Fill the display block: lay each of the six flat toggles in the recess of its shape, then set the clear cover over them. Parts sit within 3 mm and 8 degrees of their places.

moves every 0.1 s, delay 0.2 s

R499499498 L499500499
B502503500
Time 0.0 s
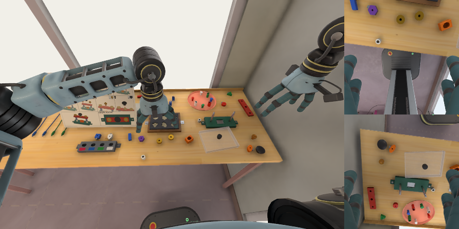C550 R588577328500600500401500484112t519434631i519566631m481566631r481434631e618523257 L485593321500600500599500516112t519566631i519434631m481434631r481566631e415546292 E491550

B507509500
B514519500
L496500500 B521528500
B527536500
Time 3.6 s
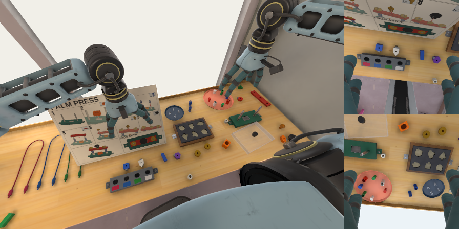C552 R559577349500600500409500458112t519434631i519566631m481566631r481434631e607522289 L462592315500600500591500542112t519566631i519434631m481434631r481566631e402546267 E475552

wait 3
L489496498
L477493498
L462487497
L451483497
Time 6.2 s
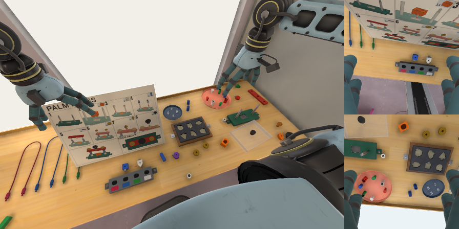C552 R559577349500600500410500457112t519434631i519566631m481566631r481434631e607522290 L419577313500600500591500543112t519566631i519434631m481434631r481566631e385542247 E475552

R501515498500481504500
R500520497501474505500 L500500498
R497524496502468506500
R493528495503461507500e506520501
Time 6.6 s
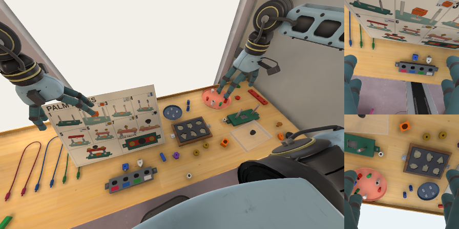C552 R559581349496600499419497442112t519434631i519566631m481566631r481434631e609526290 L419577313500600500590500543112t519566631i519434631m481434631r481566631e385542247 E475552

R487532493503455507500e506525504
R481535492505449508500e505531507
R475537491507443509500e504533508
R467537489509437511500e502533510
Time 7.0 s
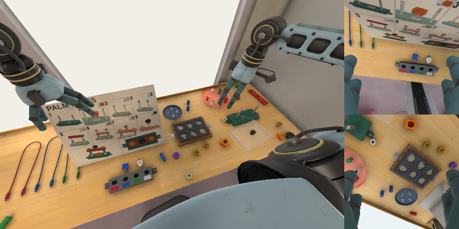C552 R556591348488599498456493411112t519434631i519566631m481566631r481434631e612534290 L419577313500600500590500543112t519566631i519434631m481434631r481566631e385542247 E475552

R460536486512432511500e499531513
R453534482514428512500e494530517
R448531479517425512500
R445528476519423512500e488527521 Le502501501
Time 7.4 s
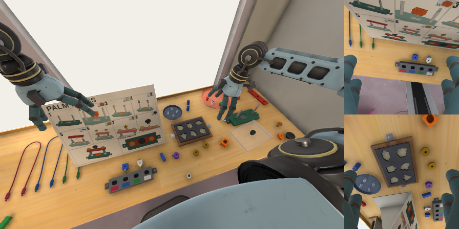C552 R544605344477597496532504405112t519434631i519566631m481566631r481434631e611545294 L419577313500600500591500543112t519566631i519434631m481434631r481566631e385542247 E475552

R444524473522422512500e486524523
R445520470524421512500e483517525
R448517467524421512500e480511526
R453514466525423511500e479504526
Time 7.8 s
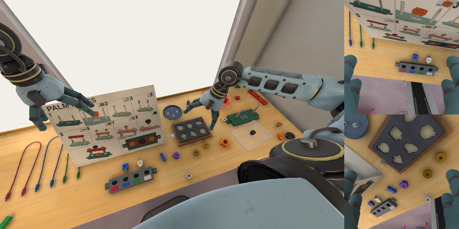C552 R524615336469595493592528473112t519434631i519566631m481566631r481434631e606555302 L419578313500600500591500543112t519566631i519434631m481434631r481566631e385543247 E475552

R459512466525426510500e479501524 Le500497499
R466511467524430509500e480500522
R473510469522434508500e481497520
R479509472520440507500e482494518
